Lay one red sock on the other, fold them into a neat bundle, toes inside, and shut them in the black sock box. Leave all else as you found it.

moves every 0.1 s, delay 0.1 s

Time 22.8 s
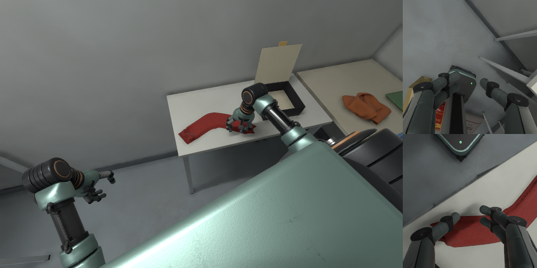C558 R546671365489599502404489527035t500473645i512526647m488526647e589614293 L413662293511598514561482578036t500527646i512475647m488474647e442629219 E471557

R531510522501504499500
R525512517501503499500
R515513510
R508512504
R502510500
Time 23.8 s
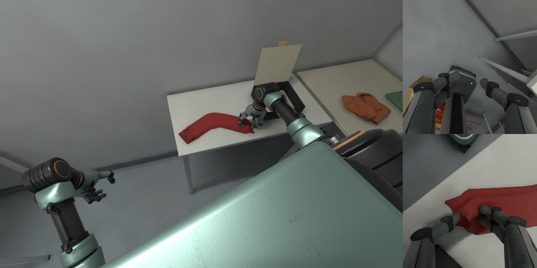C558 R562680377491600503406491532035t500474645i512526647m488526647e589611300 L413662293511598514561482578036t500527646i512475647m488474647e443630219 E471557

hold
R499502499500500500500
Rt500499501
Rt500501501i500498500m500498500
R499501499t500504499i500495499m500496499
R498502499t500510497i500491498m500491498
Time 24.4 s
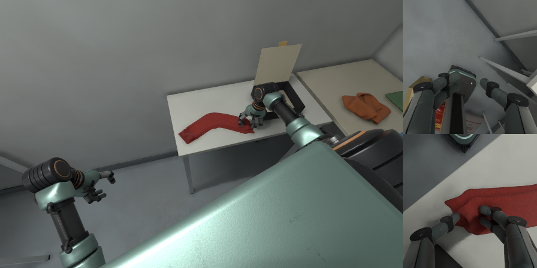C558 R562681377492600503406492533035t500473645i512525647m488525647e588611300 L413662294511598514561482578036t500527646i512475647m488474647e443630219 E471557

R497502499t500516495i500487496m500487496
R497501499i500489497m500489497
R497500499t500510498i500491498m500491498
R497500500t500506499i500493499m500493499
R497501500t500505499i500494499m500494499
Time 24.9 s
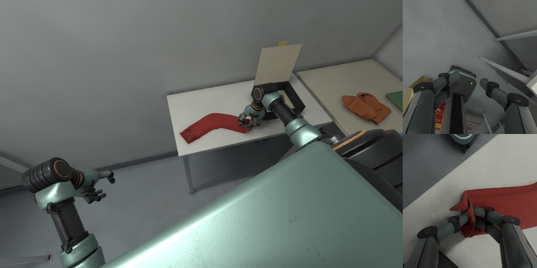C558 R561681377492600503406491533005t500490641i512512643m488512643e587611299 L413662293511598514561482578036t500527646i512475647m488474647e443629219 E471557

R497501499t500505499i500495499m500495499
R497501499i500495499m500496500
R497501500t500505499m500496500
R497502500t500506498i500494499m500495499
R497502500t500507497m500495499
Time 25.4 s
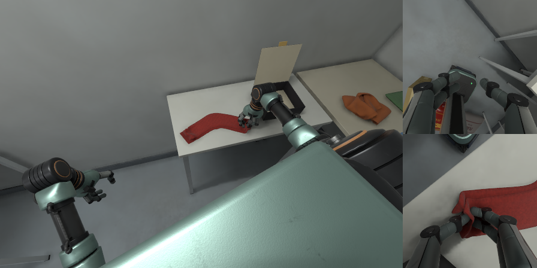C558 R559681378492600503406491533000t500491642i512508643m488508643e586612300 L413662293511598514561482578036t500527646i512475647m488474647e443630219 E471557

R497502499t500508497i500494499m500495499
R497502499
R496502499i500494498m500495498
Rt500509496m500494498
R498502499i500494498
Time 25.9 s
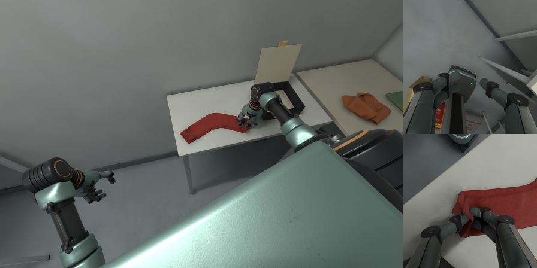C558 R558681378492600503406491532000t500491642i512507644m488507644e585612301 L413662294511598514561482578036t500527646i512475647m488474647e443630219 E471557

hold
hold
Rt500510496i500493498
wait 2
R495498500499499499500
R490492502499498497500
R482483504498496494500m500493498
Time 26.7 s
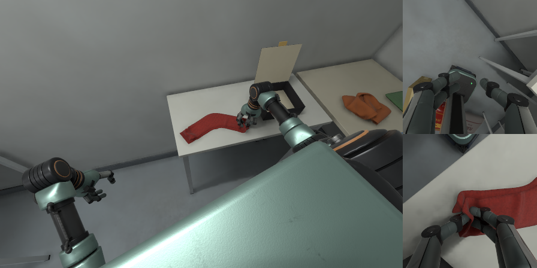C558 R557681379493600502405492532000t500491643i512507645m488507644e584613301 L413662293511598514561482578036t500527646i512475647m488474647e442629219 E471557

R476473506498495491500t500510496i500492497
R469469508498492490500
R465468510498490488500t500511495m500493497
R462471511498488488500i500491497m500492497
R462476510498487488500
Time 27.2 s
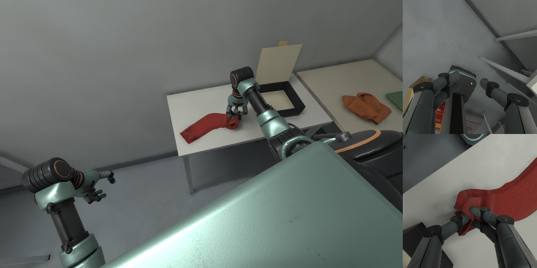C558 R543668383509600499402509519000t500492643i512507645m488506645e567614308 L413661293511598514561482578036t500527646i512475647m488474647e443629219 E471557

R463484506499486489500t500511495i500491496
R462490502500485489500i500491496
R463499497501484489500t500512495
R462505493501484489500
R465512489501485490500
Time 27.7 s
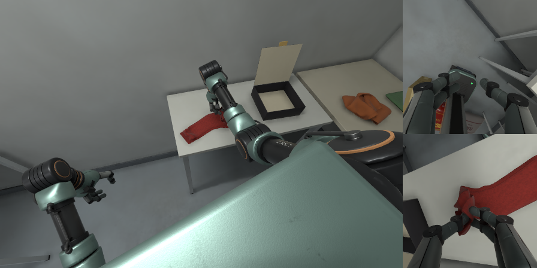C558 R525663385528596502404528493000t500492644i512506645m488506645e542613311 L413662293511598514561482578036t500527646i512475647m488474647e443629218 E471557

R465515488502486491500t500512494i500490496m500491496
R470519487502489492500
R472521488502490492500
R477520490502493494500
R481517492502495496500
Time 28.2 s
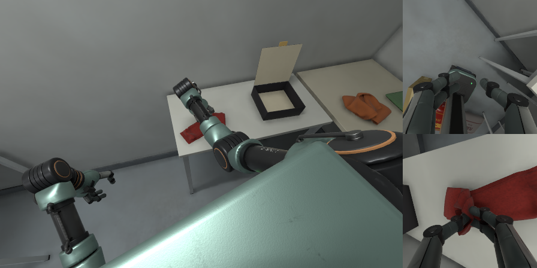C558 R508672380542590512414543474000t500492644i512506645m488506645e525613305 L413662293511598514561482578036t500527646i512475647m488474647e443629219 E471557

R488513495501497497500
R493509496501498498500
R497503498
hold
hold
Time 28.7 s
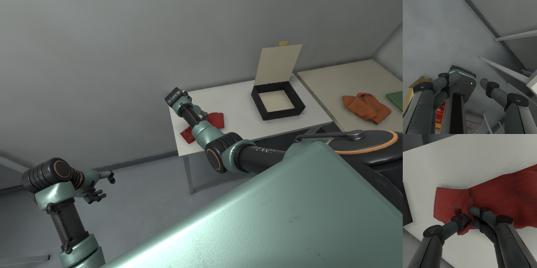C558 R504677378545588515416547472000t500492644i512506645m488506645e520612303 L413662293511598514561482578036t500527646i512475647m488474647e443629218 E471557

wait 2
Rt500507496i500495497m500496498
Rt500498500i500504500m500505501
Rt500491501i500510501m500511501
Rt500490502i500510502m500511502
Rm500508501
Rm500503501
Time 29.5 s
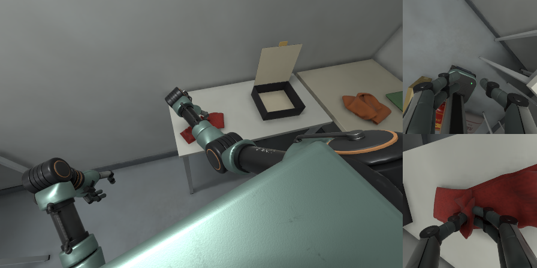C558 R504677378544588515416547472012t500485645i512514646m488514646e520612303 L413662293511598514561482578036t500527646i512475647m488474647e443629218 E471557

Rt500499500i500501500m500501500
R500498499t500496500i500504500m500504500
R498494498t500491500i500509500m500509500
R496489497
R494485495499498502500
